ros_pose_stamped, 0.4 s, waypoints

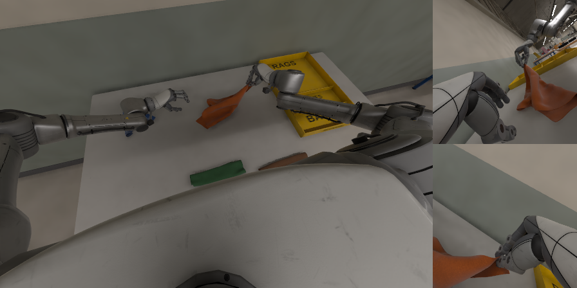R 636 -371 936, 41 18 -90, 90 9 43, 0, tips 17 42 135, 26 53 135, 6 52 136, -11 47 60. L 650 -15 879, 13 -61 -78, -27 74 -62, 44, tips 14 -21 134, 25 -81 135, 6 -80 135, -11 -43 72. Base. Camera 115 -21 1461, 41 -14 -90, -31 -95 0
right_pose: {position: {x: 0.6357, y: -0.3709, z: 0.9359}, orientation: {x: 0.643, y: 0.731, z: 0.206, w: 0.097}}
right_gripper: {position: 0.0000}
right_thumb: {thumb_x: 0.0170, thumb_y: 0.0421, thumb_z: 0.1353}
right_index: {index_x: 0.0260, index_y: 0.0525, index_z: 0.1352}
right_middle: {middle_x: 0.0056, middle_y: 0.0518, middle_z: 0.1356}
right_ring: {ring_x: -0.0109, ring_y: 0.0467, ring_z: 0.0605}
left_pose: {position: {x: 0.6504, y: -0.0151, z: 0.8791}, orientation: {x: -0.153, y: 0.932, z: -0.327, w: 0.017}}
left_gripper: {position: 0.0435}
left_thumb: {thumb_x: 0.0137, thumb_y: -0.0208, thumb_z: 0.1339}
left_index: {index_x: 0.0252, index_y: -0.0808, index_z: 0.1354}
left_middle: {middle_x: 0.0064, middle_y: -0.0804, middle_z: 0.1350}
left_ring: {ring_x: -0.0108, ring_y: -0.0434, ring_z: 0.0718}
base: {forward: 0.0000, left: 0.0000, turn_left: 0.000}

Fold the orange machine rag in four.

right_pose: {position: {x: 0.6355, y: -0.3708, z: 0.9360}, orientation: {x: 0.643, y: 0.731, z: 0.206, w: 0.097}}
right_thumb: {thumb_x: 0.0197, thumb_y: 0.0634, thumb_z: 0.1277}
right_index: {index_x: 0.0225, index_y: 0.0427, index_z: 0.1313}
right_middle: {middle_x: 0.0054, middle_y: 0.0426, middle_z: 0.1303}
right_ring: {ring_x: -0.0109, ring_y: 0.0468, ring_z: 0.0605}
left_pose: {position: {x: 0.6652, y: -0.0255, z: 0.8693}, orientation: {x: -0.081, y: 0.931, z: -0.356, w: 0.016}}
left_gripper: {position: 0.0432}
left_thumb: {thumb_x: 0.0139, thumb_y: -0.0209, thumb_z: 0.1338}
left_index: {index_x: 0.0257, index_y: -0.0809, index_z: 0.1353}
left_ring: {ring_x: -0.0108, ring_y: -0.0433, ring_z: 0.0719}
base: {forward: 0.0001, left: 0.0001, turn_left: 0.000}
